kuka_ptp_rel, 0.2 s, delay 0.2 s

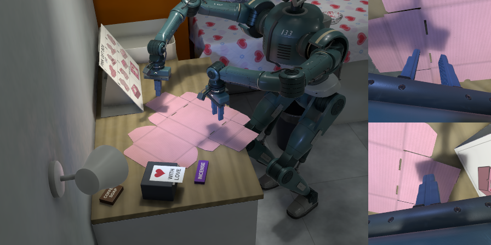R joints 109 30 -124 71 -65 66 -13, 592 -208 88, 11 8 -99, 71 -70 2, 0. L joints 96 24 -100 94 -83 82 66, 460 59 74, -2 -2 -100, -5 -100 2, 36. Torso joints 274. Base. Camera 1228 1227 1102, -37 -71 -60, -86 51 -7

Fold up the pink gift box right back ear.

R: PTP_REL {A1 -2.44, A2 -3.48, A3 -0.72, A4 -5.39, A5 0.26, A6 -1.00, A7 8.42}
L: PTP_REL {A1 -0.76, A2 -1.58, A3 -0.46, A4 -1.54, A5 -0.53, A6 -0.75, A7 7.66}
